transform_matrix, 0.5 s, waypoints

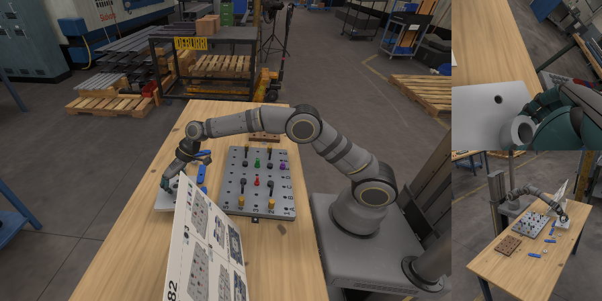R 651 -15 66, 1 0 -100, 78 62 1, 31, tips 13 16 105, 19 59 105, 3 60 105. Base. Camera 408 481 633, 11 -78 -61, -99 -13 -1
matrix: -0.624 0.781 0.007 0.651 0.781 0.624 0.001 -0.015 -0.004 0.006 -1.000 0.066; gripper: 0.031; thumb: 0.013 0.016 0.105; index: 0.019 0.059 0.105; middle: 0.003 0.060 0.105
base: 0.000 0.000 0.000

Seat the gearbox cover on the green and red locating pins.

matrix: -0.577 0.817 -0.001 0.529 0.817 0.577 0.002 -0.075 0.002 0.001 -1.000 0.117; gripper: 0.000; thumb: 0.018 0.057 0.088; index: 0.017 0.034 0.097; middle: 0.004 0.041 0.098
